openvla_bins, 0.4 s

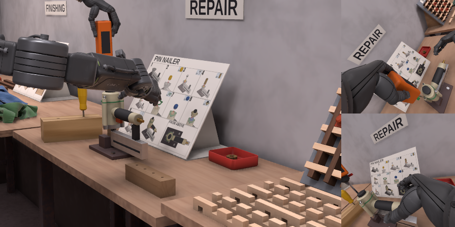R -93 -50 1472, -49 32 81, 83 -11 54, 71, tips 13 -3 105, 17 81 106, 4 81 105, -11 82 102, -23 82 89. L -193 -236 1623, 2 98 20, -99 5 -14, 35, tips 17 -14 104, 14 -62 105, 2 -60 105, -11 -57 102, -24 -55 92. Base. Camera 422, 0 -98 -19

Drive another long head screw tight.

128 128 128 128 128 128 225 128 128 128 128 128 128 128 128 128 128 128 128 128 128 128 128 128 128 128 129 129 62 127 128 129 128 128 128 128 128 128 128 128 128 128 128 128 128 128 128
